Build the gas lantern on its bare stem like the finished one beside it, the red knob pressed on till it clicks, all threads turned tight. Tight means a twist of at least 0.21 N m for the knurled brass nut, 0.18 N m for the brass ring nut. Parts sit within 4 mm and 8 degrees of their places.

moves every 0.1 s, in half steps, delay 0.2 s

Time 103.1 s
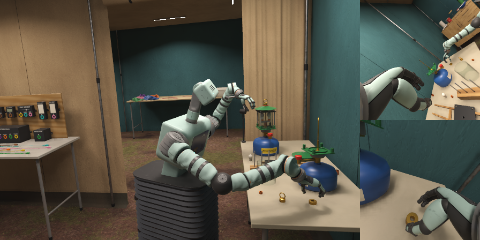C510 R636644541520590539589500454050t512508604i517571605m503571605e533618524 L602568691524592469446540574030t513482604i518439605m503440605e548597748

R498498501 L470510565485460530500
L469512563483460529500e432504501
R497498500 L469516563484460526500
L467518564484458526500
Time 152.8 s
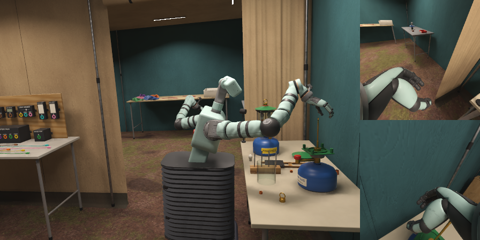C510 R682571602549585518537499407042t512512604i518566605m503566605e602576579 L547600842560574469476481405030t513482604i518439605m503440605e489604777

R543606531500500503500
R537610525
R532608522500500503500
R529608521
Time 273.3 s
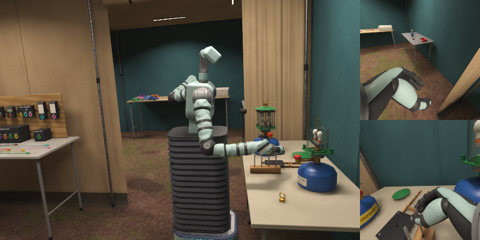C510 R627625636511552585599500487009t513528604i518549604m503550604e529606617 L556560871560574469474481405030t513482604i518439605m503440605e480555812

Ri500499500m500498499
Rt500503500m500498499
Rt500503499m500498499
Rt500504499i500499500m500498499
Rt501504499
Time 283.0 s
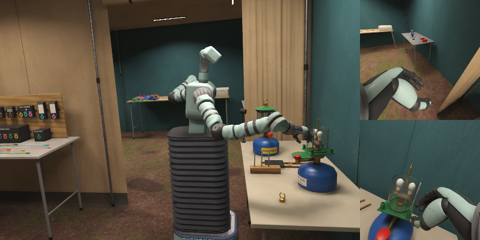C510 R635593573532586540595470488023t513522604i518557605m503557605e539582594 L556560871560574469474481405030t513482604i518439605m503440605e480555812

R468524549466460490500
R469520553466460490500
R473516555466460487500e478526518
R474514557468458486500e482526520
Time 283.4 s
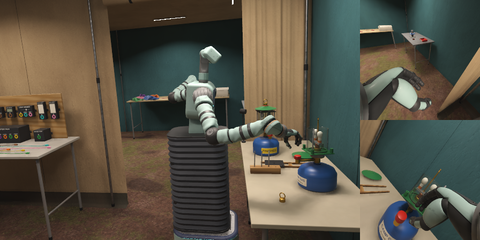C510 R628600582529592524590465525024t513521604i518557605m503557605e533587597 L556560871560574469474481405030t513482604i518439605m503440605e480555812

R474512557471458486500e483522517
R477510558471458483500
R479508561473456482500
R479506561473456482500
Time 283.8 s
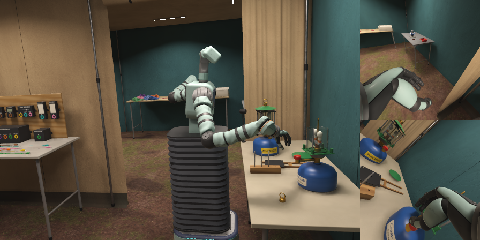C510 R622603594535593511573466560024t513521604i518557605m503557605e528593601 L556560871560574469474481405030t513482604i518439605m503440605e480555812

R479506561476456480500
R479506561477458477500
R477508562478458476500
R475508562480456475500
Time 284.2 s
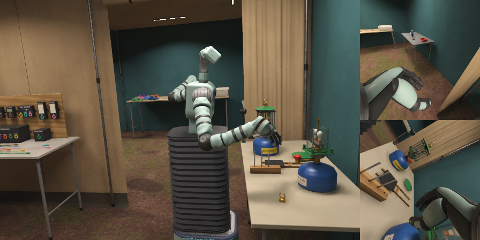C510 R617605607547588505543472586024t513521604i518557605m503557605e524597605 L556560871560574469474481405030t513482604i518439605m503440605e480555812

R472510561482458474500e483526531
R469510561483458473500e481528535
R465512561485458469500
R463516562487458468500
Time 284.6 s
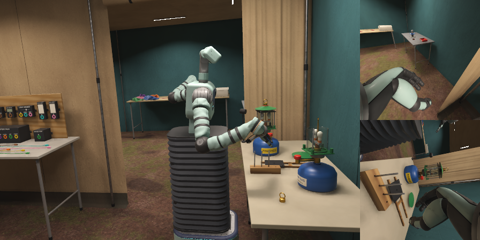C510 R612607621562578509509482598024t513521604i518557605m503557605e520602612 L556560871560574469474481405030t513482604i518439605m503440605e480555812

R459522560490460468500
R454526556491464470500
R460530547493472473500
R470530538495478479500
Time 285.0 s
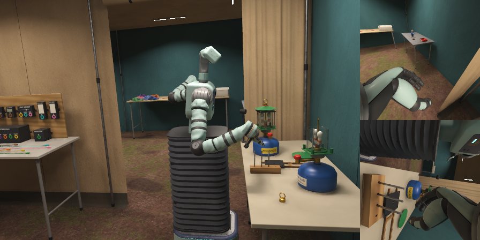C510 R603611635575562523475494597024t513521604i518557605m503557605e512607622 L556560871560574469474481405030t513482604i518439605m503440605e480555812

R483526521498488490500
R494520509
R500512503
R500504500
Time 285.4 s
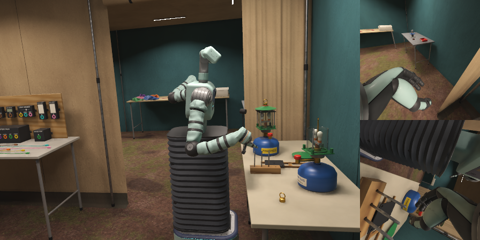C510 R597617642579553531462501593024t513521604i518557605m503557605e508610629 L555560871560574469474481405030t513482604i518439605m503440605e480555812

Re503502505
hold
hold
R502500499
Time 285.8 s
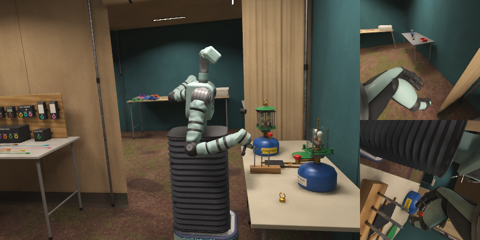C510 R597619643578553532462501593024t513521604i518557605m503557605e508610630 L556560871560574469474481405030t513482604i518439605m503440605e480555812

hold
R502504499t500504500i500496500m500497500
R502512499i500499500m500499500
R500520497502498499500t500502500m500499500
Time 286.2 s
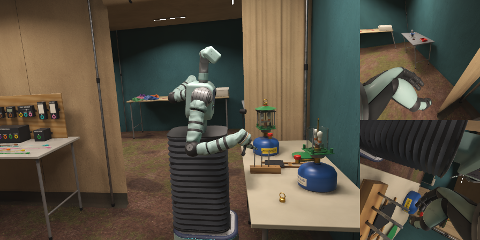C510 R597619643578553531462501593024t513521604i518557605m503557605e508610630 L556560871560574469474481405030t513482604i518439605m503440605e480555812

R502528496t500501500i499500500
R503526498501500502500t500502500i500498500m500499500
R503518498t500499500i500501500m501500500
R500508497t500503500i500499500m500499500
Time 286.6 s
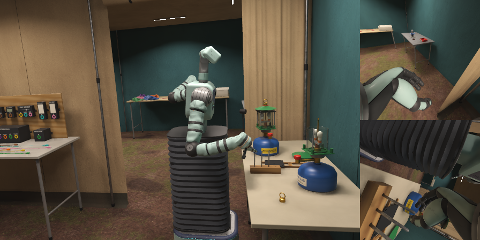C510 R597624642578553533461500592019t513524604i518556605m503556605e508611632 L556560871560574469474481405030t513482604i518439605m503440605e480555812

R500502497t500500501i500499500m500498500
Rt500503500m500499500
Rt500499500m500499500
hold
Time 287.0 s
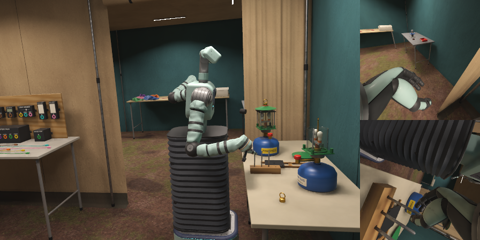C510 R597626642578553533462500592016t513525605i518554605m504554605e508611632 L556560871560574469474481405030t513482604i518439605m503440605e480555812

hold
hold
hold
R502500499
R503500498
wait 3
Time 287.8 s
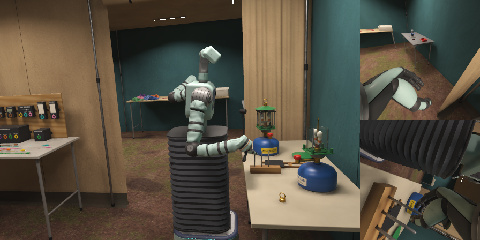C510 R598626642578553533462500592017t513525605i518554605m504554605e509611632 L556560871560574469474481405030t513482604i518439605m503440605e480555812

Rt500503500i500497499m500498499
hold
Rm500498499
Rt500503500i500498500m500498499
Rt500503499m500498499
Rt500504499m500498499
Ri500498499m500498499
Rt500502500i500498499
Rt500502500m500498500
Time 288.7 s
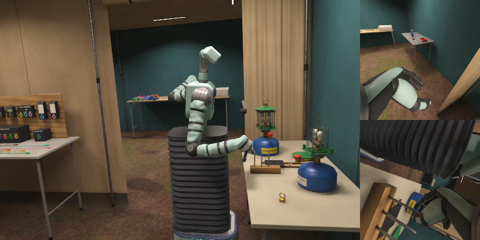C510 R598626642578553533462500592006t513531604i518550604m504550603e509611632 L556560871560574469474481405030t513482604i518439605m503440605e480555812

Ri500499500m500498500
Rt501503500
Rt500503499m500498499
Rt500504499m500498499
hold
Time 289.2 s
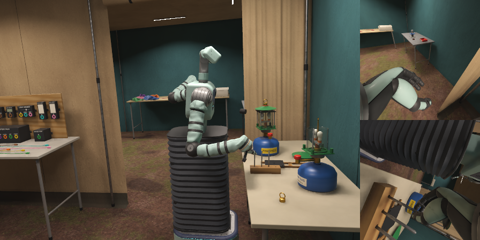C510 R598626642578553533462500592003t513532604i518549604m504548603e509611632 L556560871560574469474481405030t513482604i518439605m503440605e480555812

Ri500498500m500498499
hold
hold
R500494500
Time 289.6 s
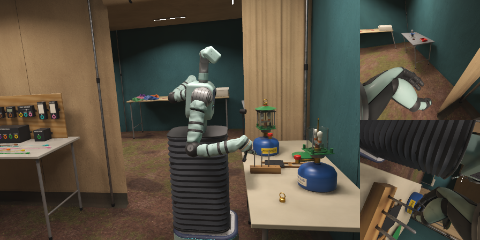C510 R598626642578553533462500592002t513533604i518549604m504547602e509611632 L556560871560574469474481405030t513482604i518439605m503440605e480555812

R500488500
R502480499
R502474499
R502466499e502496489
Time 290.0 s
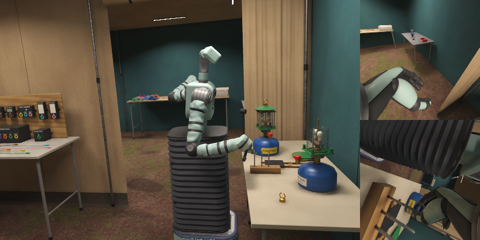C510 R597625642578553533462500592002t513533604i518549604m503547602e508611631 L556560871560574469474481405030t513482604i518439605m503440605e480555812

R503458500e502496486
R508454504e507494483
R515454511e516496481
R533446523497506509500
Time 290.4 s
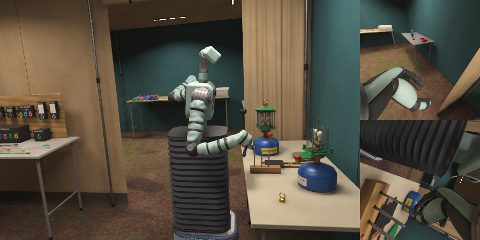C510 R598617642578553532462500592002t513533604i518549604m504547602e509610628 L556560871560574469474481405030t513482604i518439605m503440605e480555812

R551438535494514519500
R567432541491520526500
R577430534491526528500e612472447
R581430504488534525500e614458447
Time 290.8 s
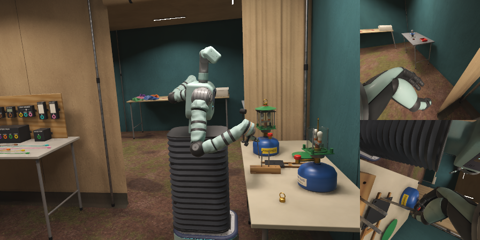C510 R606605648574562525469500595002t513533604i518549604m504547602e523607618 L555560871560574469474481405030t513482604i518439605m503440605e480555812

R581434473486540522500e603444445
R572444445487546516500e576442452
R562452428490548510500e553448463
R556456420491548504500e536460475
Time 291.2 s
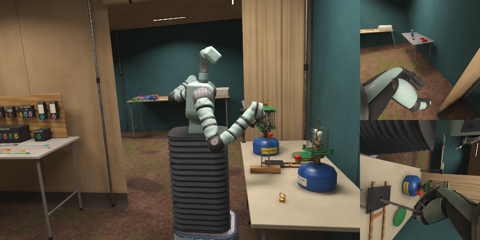C510 R624591646564577499495506600002t513533604i518549604m504546602e545595607 L556560871560574469474481405030t513482604i518439605m503440605e480555812

R551458416492550499500e527470483
R546456412493550490500e520482491
R545456410497548485500e516490499
R541458408499544481500e515496504
